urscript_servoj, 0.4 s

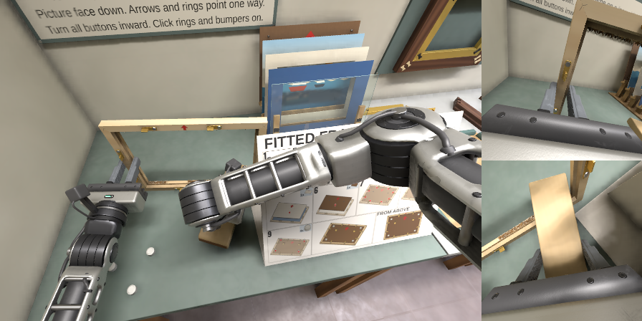R joints 74 -4 -113 94 -134 84 122, 374 67 41, 45 -8 -89, -19 -98 -1, 71. L joints -27 4 9 115 -3 1 11, 428 305 124, 99 11 1, 11 -99 0, 21. Torso joints 484. Base. Head 5 50. Camera 116 6 532, 64 6 -77, 9 -100 0
servoj([1.2878, -0.0747, -1.9688, 1.6432, -2.3309, 1.4596, 2.1254]) # right
rq_move(90) # right
servoj([-0.4626, 0.0734, 0.1606, 2.0130, -0.0558, 0.0205, 0.1952]) # left
rq_move(206) # left
set_torso([0.484])
set_base([0.000, 0.000, 0.0000])
set_head([0.0871, 0.8715])

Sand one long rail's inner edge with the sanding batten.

servoj([1.2791, -0.1349, -1.9548, 1.5077, -2.3108, 1.3859, 2.0050]) # right
rq_move(113) # right
servoj([-0.4621, 0.0738, 0.1594, 2.0100, -0.0545, 0.0185, 0.1967]) # left
rq_move(255) # left
